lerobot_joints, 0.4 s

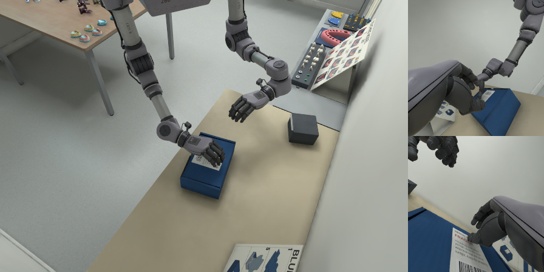R joints -7 -8 70 -69 36 52, 485 -56 108, 61 42 -68, 57 37 73, 20, tips 15 28 126, 22 63 125, 5 63 126, -12 63 121, -32 64 110. L joints -3 9 106 84 -85 -75, 379 80 178, 6 -63 -77, -8 77 -64, 34, tips 15 -22 124, 23 -72 125, 5 -72 125, -13 -72 122, -33 -72 109. Torso joints 651. Base. Camera 928 -381 944, -53 31 -79, 47 88 3
{"right_j1.pos": -7.0, "right_j2.pos": -7.7, "right_j3.pos": 70.1, "right_j4.pos": -68.9, "right_j5.pos": 36.3, "right_j6.pos": 51.8, "right_grip.pos": 20, "right_thumb_x.pos": 14.7, "right_thumb_y.pos": 28.1, "right_thumb_z.pos": 125.5, "right_index_x.pos": 21.9, "right_index_y.pos": 62.8, "right_index_z.pos": 125.1, "right_middle_x.pos": 5.0, "right_middle_y.pos": 62.6, "right_middle_z.pos": 125.5, "right_ring_x.pos": -12.2, "right_ring_y.pos": 62.7, "right_ring_z.pos": 121.4, "right_little_x.pos": -31.6, "right_little_y.pos": 64.0, "right_little_z.pos": 109.7, "left_j1.pos": -3.2, "left_j2.pos": 9.2, "left_j3.pos": 106.0, "left_j4.pos": 84.4, "left_j5.pos": -85.2, "left_j6.pos": -75.2, "left_grip.pos": 36, "left_thumb_x.pos": 14.9, "left_thumb_y.pos": -22.4, "left_thumb_z.pos": 124.3, "left_index_x.pos": 22.7, "left_index_y.pos": -71.5, "left_index_z.pos": 125.4, "left_middle_x.pos": 5.0, "left_middle_y.pos": -71.9, "left_middle_z.pos": 125.1, "left_ring_x.pos": -13.0, "left_ring_y.pos": -71.7, "left_ring_z.pos": 121.6, "left_little_x.pos": -33.3, "left_little_y.pos": -72.2, "left_little_z.pos": 109.5, "t1.pos": 650.6, "forward.pos": 0.0, "left.pos": 0.0, "turn_left.pos": 0.0}

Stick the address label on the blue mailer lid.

{"right_j1.pos": -12.5, "right_j2.pos": -0.6, "right_j3.pos": 82.5, "right_j4.pos": -68.7, "right_j5.pos": 39.7, "right_j6.pos": 61.8, "right_grip.pos": 26, "right_thumb_x.pos": 14.7, "right_thumb_y.pos": 25.5, "right_thumb_z.pos": 124.4, "right_index_x.pos": 22.0, "right_index_y.pos": 67.2, "right_index_z.pos": 125.7, "right_middle_x.pos": 5.0, "right_middle_y.pos": 67.0, "right_middle_z.pos": 125.5, "right_ring_x.pos": -12.3, "right_ring_y.pos": 67.2, "right_ring_z.pos": 121.4, "right_little_x.pos": -32.9, "right_little_y.pos": 68.4, "right_little_z.pos": 109.7, "left_j1.pos": -3.2, "left_j2.pos": 9.2, "left_j3.pos": 106.1, "left_j4.pos": 84.4, "left_j5.pos": -85.1, "left_j6.pos": -75.1, "left_grip.pos": 36, "left_thumb_x.pos": 15.0, "left_thumb_y.pos": -22.4, "left_thumb_z.pos": 124.4, "left_index_x.pos": 22.3, "left_index_y.pos": -71.3, "left_index_z.pos": 125.3, "left_middle_x.pos": 5.0, "left_middle_y.pos": -71.2, "left_middle_z.pos": 125.0, "left_ring_x.pos": -12.6, "left_ring_y.pos": -71.6, "left_ring_z.pos": 121.5, "left_little_x.pos": -33.5, "left_little_y.pos": -72.3, "left_little_z.pos": 109.5, "t1.pos": 650.6, "forward.pos": -0.1, "left.pos": 0.1, "turn_left.pos": 0.0}
